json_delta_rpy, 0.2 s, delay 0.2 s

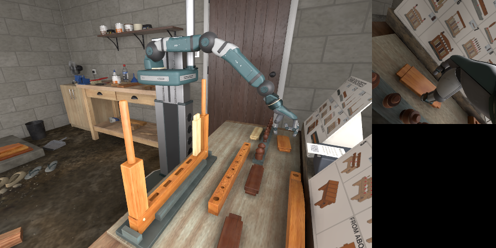R 27 739 848, 7 0 -100, -12 99 -1, 43, tips 15 7 125, 15 86 126, 6 44 74. Base. Camera 955 750 1199, -80 -49 -34, -52 86 -2

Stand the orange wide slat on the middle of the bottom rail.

{"arm": {"position": {"x": 0.0, "y": 0.2, "z": -6.8}}}
